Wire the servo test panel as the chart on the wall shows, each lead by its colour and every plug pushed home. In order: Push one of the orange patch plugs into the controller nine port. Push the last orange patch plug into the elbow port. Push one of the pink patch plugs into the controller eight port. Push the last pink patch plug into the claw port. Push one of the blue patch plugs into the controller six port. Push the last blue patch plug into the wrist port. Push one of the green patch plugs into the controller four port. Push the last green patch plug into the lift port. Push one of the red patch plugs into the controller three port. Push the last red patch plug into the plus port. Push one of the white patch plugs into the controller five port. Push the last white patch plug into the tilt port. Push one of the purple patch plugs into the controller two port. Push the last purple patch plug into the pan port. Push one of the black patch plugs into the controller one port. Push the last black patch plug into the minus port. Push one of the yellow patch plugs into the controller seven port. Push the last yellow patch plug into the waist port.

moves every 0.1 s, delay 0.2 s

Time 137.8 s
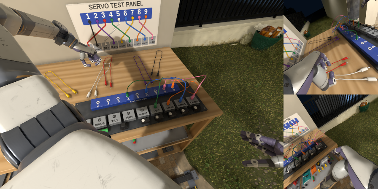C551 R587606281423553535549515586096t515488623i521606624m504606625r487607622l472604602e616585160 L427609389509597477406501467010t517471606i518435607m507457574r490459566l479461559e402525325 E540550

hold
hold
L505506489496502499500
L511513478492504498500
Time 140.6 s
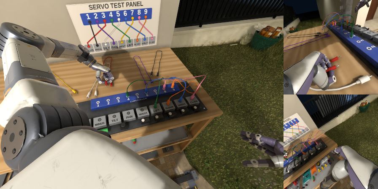C551 R587606281423553535549515586096t515488623i521606624m504606625r487607622l472604602e616586160 L443634381511589455403500477002t519466606i519442607m507457574r490459565l479461559e406547335 E540550

L499494498m500500497r500500497
L499485499i498513493m500500497l501499498
L500477499t502491495i496509496m500500497r500500497l500500498
L502475497t502495498i497505498m500500497l500500498
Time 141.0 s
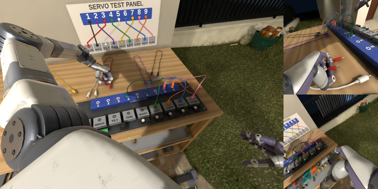C551 R587606281423553535549515586096t515488623i521606624m504606625r487607622l472604602e616585160 L442632380511588454403500477000t516465606i524444607m507457569r490460561l479461556e403546332 E540550

L504478496m500500497r500499497l500500498e493489492
L504479495m500500497l500499498
L503478495t501494497m500500497r500499498l500499498
L506472490
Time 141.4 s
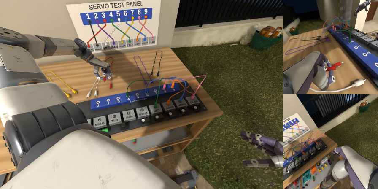C551 R588606281423553535549515586096t515488623i521606624m504606625r487607622l472604602e616586160 L444621379511588455403500477001t517466606i519443608m507457565r490459558l479460553e400542329 E540550

L509466485m500499499r500499498l500499499
L510466483
L509473485
L506484490
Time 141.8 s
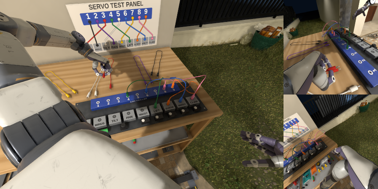C551 R587606281423553535549515586096t515488623i521606624m504606625r487607622l472604602e616586160 L446610374511589455403500477001t517466606i519443608m507456563r490458556l478459552e401527325 E540550

hold
hold
hold
hold
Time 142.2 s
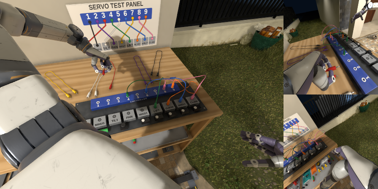C551 R587606281423553535549515586096t515488623i521606624m504606625r487607622l472604602e616586160 L448604371511588455403500477001t517466606i519443608m507456563r490458556l478458551e402522323 E540550

hold
L501500500
L501500501
L501500501
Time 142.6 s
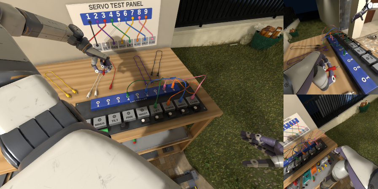C551 R587606281423553535549515586096t515488623i521606624m504606625r487607622l472604602e616586160 L448605371511588454403500477001t517466606i519443608m507456563r490458556l478458551e402522323 E540550

hold
hold
L503497496506505496500
L506493492513509492500
L508491488517513489500
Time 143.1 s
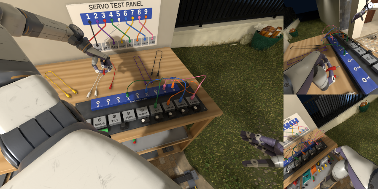C551 R587606281423553535549515586096t515488623i521606624m504606625r487607622l472604602e616586160 L449605371511589455403500478001t517466606i519443608m507456563r490458556l478458551e401522323 E540550

L508491486519514488500
L509492485520515487500
L509493485520515487500
L510494485519516487500
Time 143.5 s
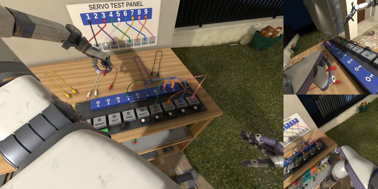C551 R587606281423553535549515586096t515488623i521606624m504606625r487607622l472604602e616586160 L452601367519595476402519499001t517466606i519443608m507456563r490458556l478458551e396520315 E540550

L510495484520516486500t501493497i501506497m500499499r499499500
L510496484520516486500t501494497
L510497484520515487500t501492496i501507496
L510498484520516487500t501494497i501506497
